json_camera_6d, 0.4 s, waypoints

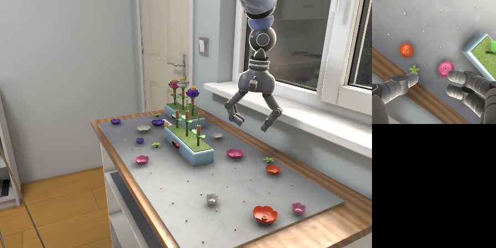R 207 2 933, -5 94 33, -91 -18 37, 54, tips 0 -42 170, 15 34 161, -15 34 162. Base. Camera 469, 0 -94 -35
{"arm": {"position": [0.207, 0.002, 0.933], "rotation": [-0.412, 0.285, -0.866, -0.910, -0.183, 0.372], "gripper": 0.054, "thumb": [0.000, -0.042, 0.170], "index": [0.015, 0.034, 0.161], "middle": [-0.015, 0.034, 0.162]}, "base": [0.000, 0.000, 0.000]}

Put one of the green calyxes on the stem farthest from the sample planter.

{"arm": {"position": [0.255, 0.052, 0.945], "rotation": [-0.660, 0.252, -0.707, -0.751, -0.241, 0.615], "gripper": 0.039, "thumb": [0.000, -0.038, 0.163], "index": [0.015, 0.033, 0.159], "middle": [-0.015, 0.032, 0.160]}, "base": [0.000, 0.000, 0.000]}
